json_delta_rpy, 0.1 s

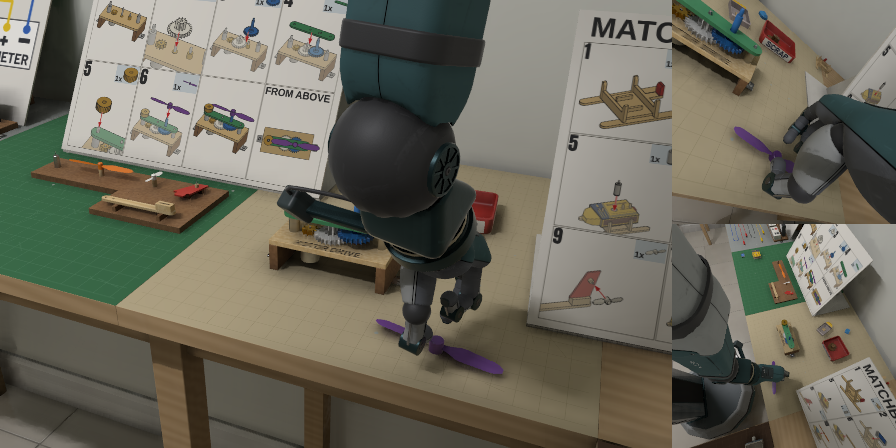R 458 -128 16, 0 0 -100, 94 -34 0, 13, tips 18 27 106, 17 67 107, 6 43 74. Base. Camera -12 -189 364, 84 28 -46, 33 -94 2

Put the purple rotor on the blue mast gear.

{"arm": {"position": {"x": -0.7, "y": -0.4, "z": -6.2}, "rotation": {"roll": -0.2, "pitch": 0.1, "yaw": -0.1}}}
